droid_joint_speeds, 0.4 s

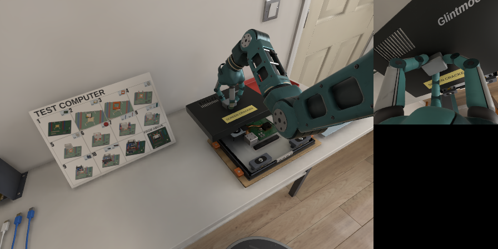R joints -31 29 86 28 -86 138, 479 296 122, 0 0 -100, -21 -98 1, 36, tips 0 -26 152, 22 13 151, -23 13 151. Torso joints 721. Base. Camera -114 183 559, 65 36 -67, 37 -92 -13

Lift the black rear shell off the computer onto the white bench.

[-0.19, 0.60, -1.33, 0.01, 0.73, -0.18, 0.86, 0.000, 0.000, 0.000, 0.000, 0.000, 0.000, 0.000, 0.000, 0.000, 0.000, 0.000, 0.000, 0.000]
